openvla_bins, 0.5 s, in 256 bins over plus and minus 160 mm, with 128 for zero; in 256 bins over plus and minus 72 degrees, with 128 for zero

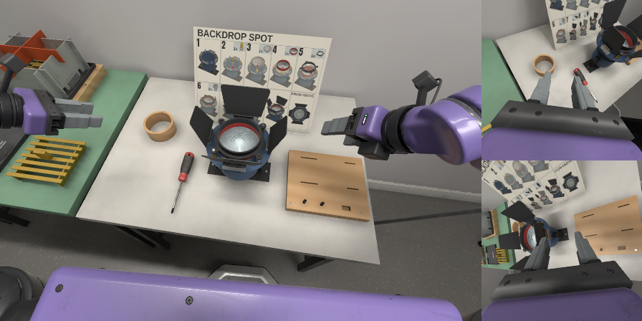R 204 -56 467, -29 -7 95, 90 33 30, 50. L -349 -107 528, 57 -10 81, 66 64 -39, 42. Base. Head 4 59. Camera 1410, 0 -52 -86

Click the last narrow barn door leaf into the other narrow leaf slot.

done
